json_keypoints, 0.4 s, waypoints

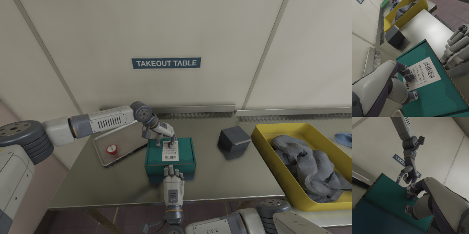R 437 11 55, 89 0 -47, 47 0 89, 15, tips 15 32 124, 24 62 125, 6 62 125, -10 40 66, -21 39 59. L 556 31 96, 0 11 -99, -15 98 11, 31, tips 16 -23 125, 24 -69 125, 6 -69 125, -10 -40 66, -21 -39 60. Camera 135 -4 615, 77 -3 -64, -4 -100 0
{"right": {"points": [330.3, 10.6, 110.4, 428.4, 10.9, 39.0, 444.7, 10.8, 70.1], "thumb": [14.8, 31.8, 123.9], "index": [23.7, 61.8, 124.9], "middle": [6.2, 61.9, 124.7], "ring": [-9.9, 40.1, 65.9], "little": [-21.3, 38.6, 59.2]}, "left": {"points": [556.3, 18.1, 215.7, 552.3, 56.5, 99.3, 559.7, 6.1, 93.7], "thumb": [16.2, -22.7, 124.8], "index": [23.5, -68.5, 125.2], "middle": [6.4, -69.4, 125.0], "ring": [-9.9, -40.0, 66.4], "little": [-21.4, -39.1, 60.1]}}

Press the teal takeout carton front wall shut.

{"right": {"points": [331.5, 10.7, 108.5, 429.4, 11.0, 36.9, 445.8, 10.9, 67.9], "thumb": [14.9, 32.2, 124.1], "index": [23.8, 62.0, 125.1], "middle": [6.1, 61.5, 124.7], "ring": [-9.9, 40.0, 65.8], "little": [-20.8, 38.7, 58.7]}, "left": {"points": [539.2, 17.3, 213.2, 535.3, 56.4, 97.1, 542.6, 7.4, 91.1], "thumb": [15.7, -24.0, 124.8], "index": [23.8, -69.0, 125.9], "middle": [6.6, -69.7, 125.2], "ring": [-9.9, -39.8, 66.6], "little": [-21.1, -39.1, 60.2]}}
